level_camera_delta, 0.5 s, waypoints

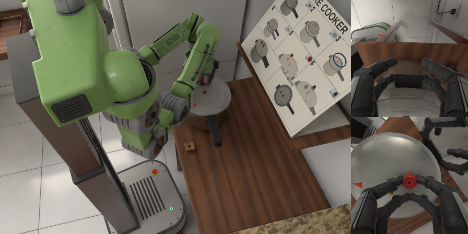R 81 939 836, 0 100 0, 45 0 89, 16, tips 18 -16 145, 18 17 146, -18 6 142, -18 -5 142. L 50 1010 939, 5 97 -25, 98 0 22, 43, tips 18 30 147, 18 -30 147, -18 -35 147, -18 34 147. Base. Camera 1911, -4 82 57, 100 5 0

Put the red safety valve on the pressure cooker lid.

R501501504499458500508t500495500i500505500m500506501r500494501 L500500500500500500501t500500500i500500499m500542485r500460486 B500500500
